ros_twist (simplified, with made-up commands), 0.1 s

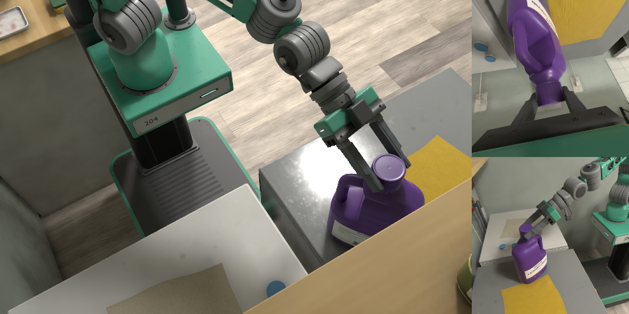R 677 237 270, 84 15 -52, -18 98 1, 57. Camera 932 -140 1007, -49 20 -85, 49 87 -8

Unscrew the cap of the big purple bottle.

twist: {linear: {x: -0.005, y: -0.006, z: 0.000}, angular: {x: 0.00, y: 0.01, z: -0.59}}
gripper: {position: 0.044}
